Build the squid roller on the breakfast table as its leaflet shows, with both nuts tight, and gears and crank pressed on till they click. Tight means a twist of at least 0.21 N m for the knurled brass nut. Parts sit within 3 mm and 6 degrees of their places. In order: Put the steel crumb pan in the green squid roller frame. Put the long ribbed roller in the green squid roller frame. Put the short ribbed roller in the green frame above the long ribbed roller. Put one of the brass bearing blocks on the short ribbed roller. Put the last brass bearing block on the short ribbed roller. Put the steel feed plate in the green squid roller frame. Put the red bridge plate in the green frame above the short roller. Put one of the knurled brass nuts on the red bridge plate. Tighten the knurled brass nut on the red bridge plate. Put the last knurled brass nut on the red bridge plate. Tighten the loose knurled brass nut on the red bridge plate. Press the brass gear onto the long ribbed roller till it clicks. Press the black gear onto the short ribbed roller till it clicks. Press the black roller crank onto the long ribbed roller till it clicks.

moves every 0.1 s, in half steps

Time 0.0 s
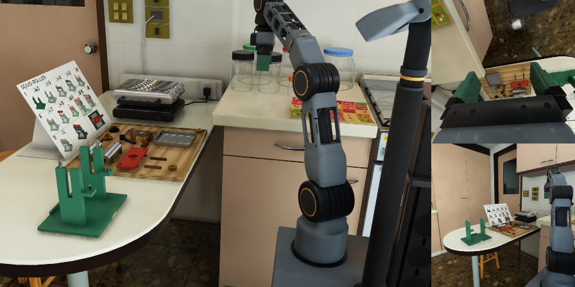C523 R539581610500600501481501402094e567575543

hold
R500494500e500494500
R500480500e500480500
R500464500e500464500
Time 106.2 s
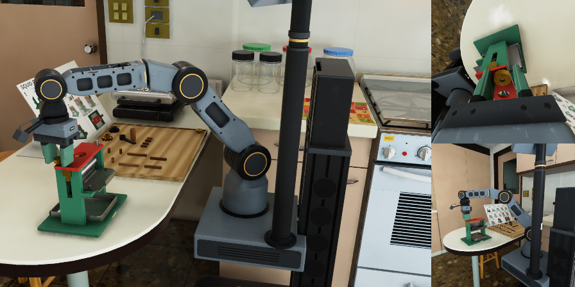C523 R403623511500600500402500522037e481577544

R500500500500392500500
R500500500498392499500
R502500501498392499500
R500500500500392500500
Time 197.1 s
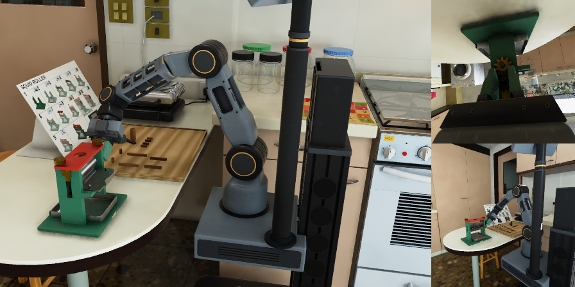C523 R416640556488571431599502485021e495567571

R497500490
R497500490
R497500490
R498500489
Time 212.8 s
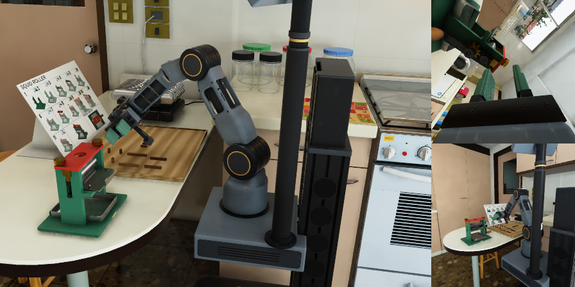C523 R427624569493508401576436489037e489573584

R536438525
R527456518
R514476508
hold
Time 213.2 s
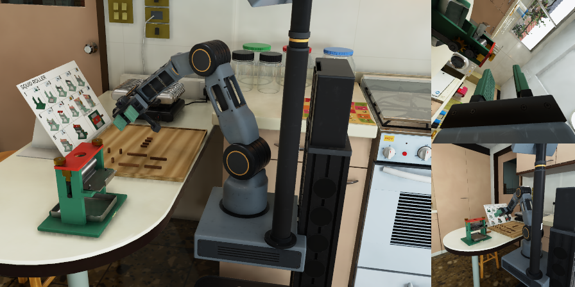C523 R432616572493508401576436490037e496569582

R500500500
hold
hold
hold
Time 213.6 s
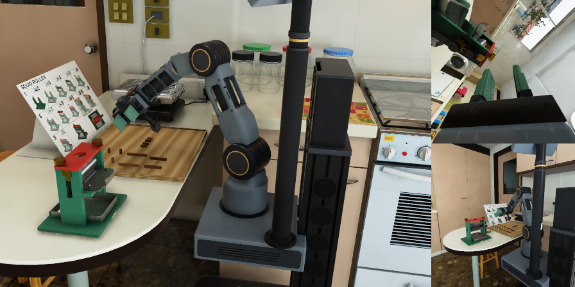C523 R432616572494508401576436490037e496569582

hold
hold
hold
hold
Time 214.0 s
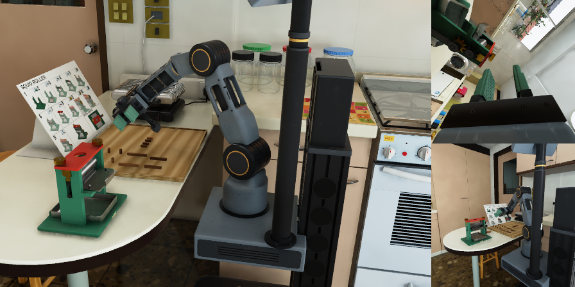C523 R432616572494508401576436490037e496569583

done
